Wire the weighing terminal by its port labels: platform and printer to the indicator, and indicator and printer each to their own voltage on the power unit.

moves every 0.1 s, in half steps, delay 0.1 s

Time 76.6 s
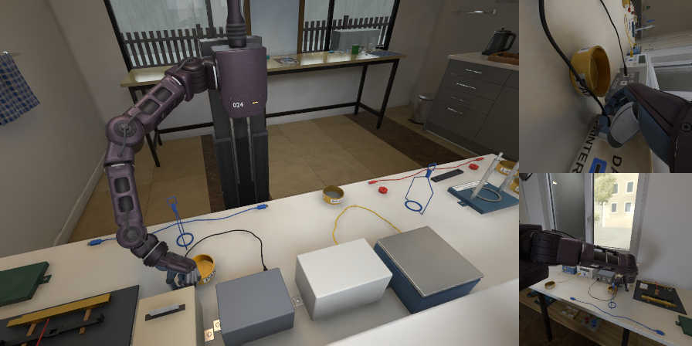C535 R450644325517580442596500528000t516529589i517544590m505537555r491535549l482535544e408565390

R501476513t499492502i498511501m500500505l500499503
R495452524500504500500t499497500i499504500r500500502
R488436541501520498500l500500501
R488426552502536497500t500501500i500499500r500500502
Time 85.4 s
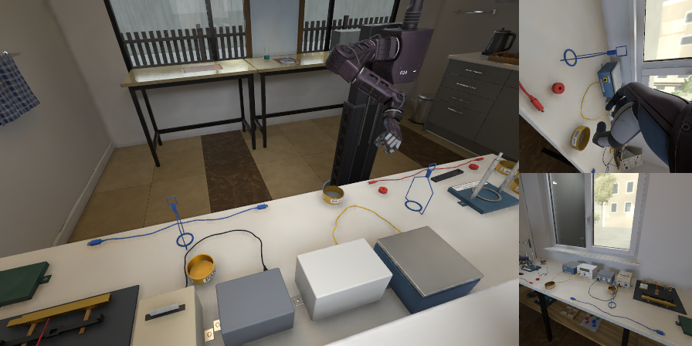C535 R608617440441579483528500404013t514521591i514558591m505536563r491534555l482533550e578544497

R494592501e520552485
R496582502
R496562502
R499540502500500500500
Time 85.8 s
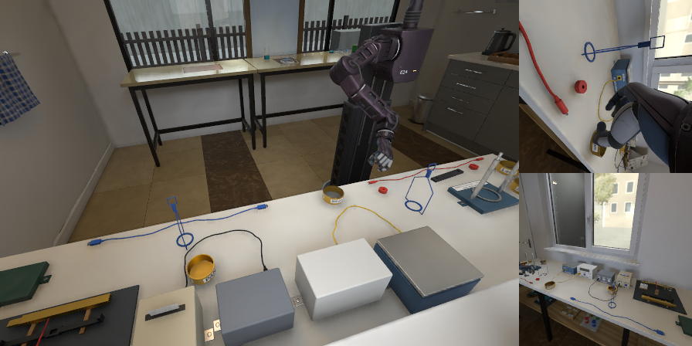C535 R607633440441579483527500404013t514521591i514558591m505536563r491534555l482533550e581552495

R499518502
hold
R502498501
hold
hold
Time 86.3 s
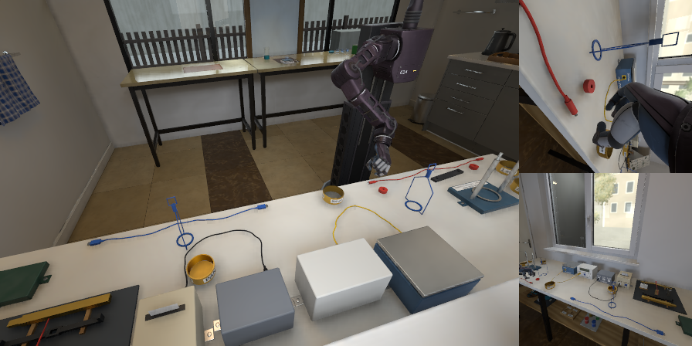C535 R607637440441579483527500404013t514521591i514558591m505536563r491534555l482533550e583555494

hold
R512518504
R521538508
R526548508499502502500
R523546509
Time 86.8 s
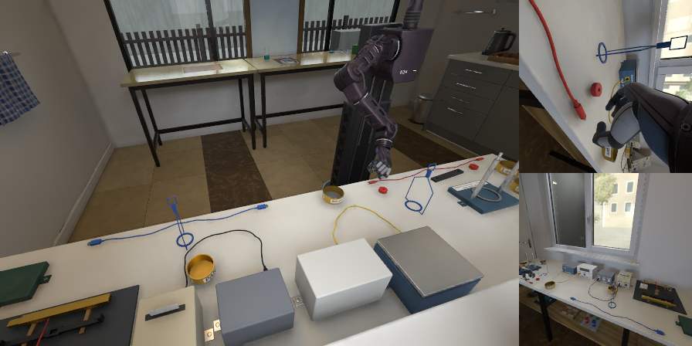C535 R610642441441579483527500404013t514521591i514558591m505536563r491534555l482533550e585558492

R515538506
R509528504
R505522503
R502520501
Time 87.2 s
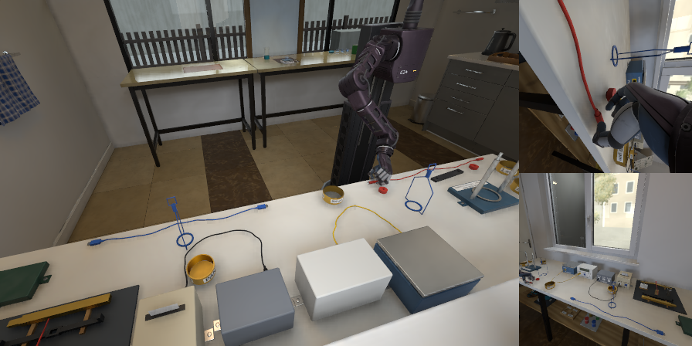C535 R612651442440578484526500404013t514521591i514558591m505536563r491534555l482533550e591565490

R502512501
hold
hold
Rt501504500i500495500
hold
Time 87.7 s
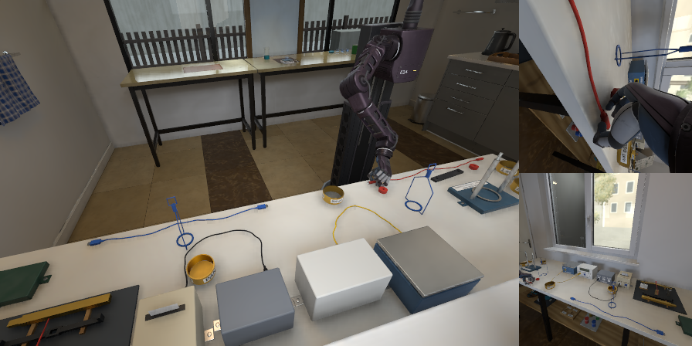C535 R612652442440578483526500404013t513521590i514558591m505536563r491534555l482533550e592566490

Rt501504500
Rt501503500i501495500
hold
Ri501496500
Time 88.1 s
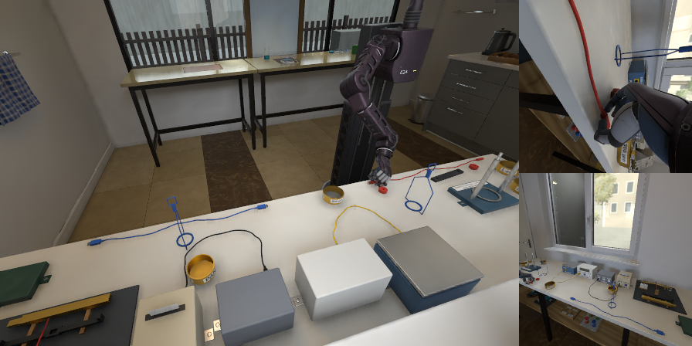C535 R612652442440578483527500404006t514526590i515552591m506536563r491534555l482533550e592566490

Rt500497500i500496500
Ri500496500
Ri500496501
Ri500496501
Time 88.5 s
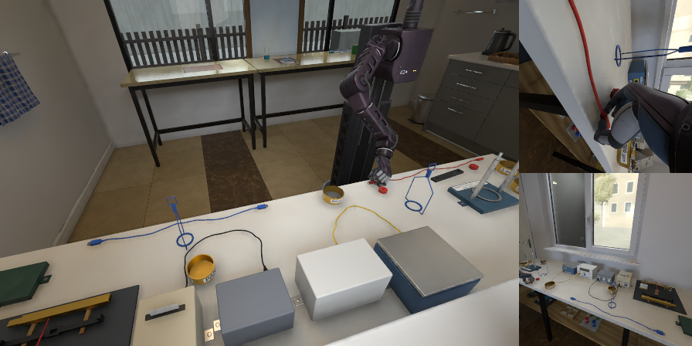C535 R612652441440578483527500404006t514524590i515548591m506536563r491534555l482533550e592566490

Ri500496500
Ri500495500
Rt501504499i501497498m500500499
Rt501508497i501495497m500500497r500500497l501500498
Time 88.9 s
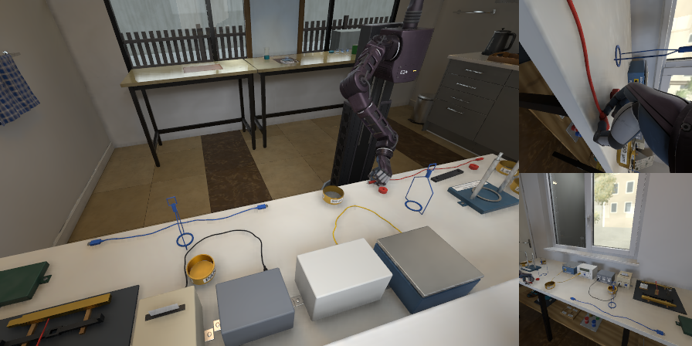C535 R613652441440578483527500404005t514523590i516545592m506536563r491534555l482533550e592566490

Rt501510496i501493495
Rm500500497
Rm500500497r500500498l501500498
Rr500500498
R500496500m500500497r500500498l500500498
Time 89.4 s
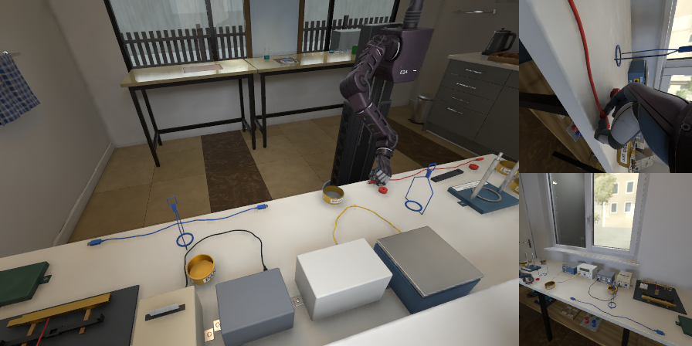C535 R612652442440578483527500404003t514526590i516546591m506536559r492534552l483533548e592566490

R500484500
R500470500t500506497i501493496m500500497r500500498l500500498
R494450501t500503498i501495497r500500498
R485436497t500502499i501496498l500501498
